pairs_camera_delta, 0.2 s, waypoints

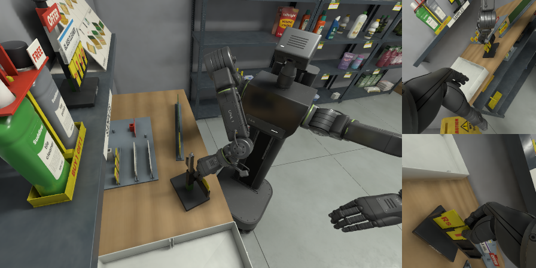R 3 160 740, -30 48 82, -87 21 -44, 0, tips 13 32 104, 21 44 106, 6 45 105, -8 35 47, -18 35 43. L 380 211 486, -7 72 69, 100 8 2, 81, tips 13 10 103, 18 -89 104, 3 -90 105, -11 -90 102, -24 -88 86. Base. Camera 1609, 7 -71 -70

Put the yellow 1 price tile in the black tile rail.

R: position x=+0 y=+2 z=+1 thumb thumb_x=+1 thumb_y=+10 thumb_z=-3 index index_x=-2 index_y=-6 index_z=-3 middle middle_x=-1 middle_y=-4 middle_z=-2 ring ring_x=+0 ring_y=+0 ring_z=+0 little little_x=+0 little_y=-1 little_z=+1 | L: position x=+0 y=+0 z=+0 | base forward=+0 left=+0 turn_left=+0.0
